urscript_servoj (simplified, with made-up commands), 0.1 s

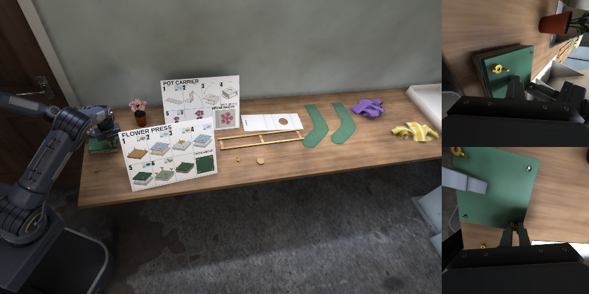R joints 1 55 6 80 -33 51 -21, 559 -168 59, 0 0 -100, 72 -70 0, 12. L joints 10 70 29 84 2 13 12, 581 -67 57, 26 -71 -65, 23 -61 76, 0. Torso joints 569. Base. Camera -75 -865 1172, 59 13 -79, 33 -94 9
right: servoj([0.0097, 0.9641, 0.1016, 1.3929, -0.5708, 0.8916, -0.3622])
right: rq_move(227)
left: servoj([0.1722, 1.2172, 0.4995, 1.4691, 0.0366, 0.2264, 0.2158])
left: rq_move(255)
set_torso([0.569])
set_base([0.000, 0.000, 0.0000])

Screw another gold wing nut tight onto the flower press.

right: servoj([-0.0454, 0.9628, 0.0172, 1.3932, -0.4927, 0.8738, 0.0735])
right: rq_move(254)
left: servoj([0.1672, 1.2209, 0.4923, 1.4657, 0.0369, 0.2253, 0.2192])
left: rq_move(254)
set_base([0.000, 0.000, 0.0003])
